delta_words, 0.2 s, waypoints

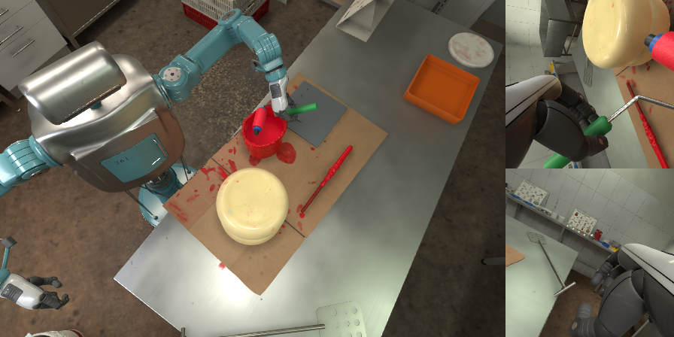R -483 851 -37, 43 90 1, 72 -34 -61, 17, tips 17 24 107, 17 70 108, 6 44 74. L 161 793 511, 63 77 3, 12 -13 98, 16, tips 16 -29 124, 21 -59 125, 4 -60 125. Base. Camera 1160, 3 93 36, 100 -4 0

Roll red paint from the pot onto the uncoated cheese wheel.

R near 1 tipaway 0 open 1t500500501i500499500m500500499 L left 20 up 10 near 50 ccw 2 tipleft 2 close 14t503478493i499513495m500506498 B500500500
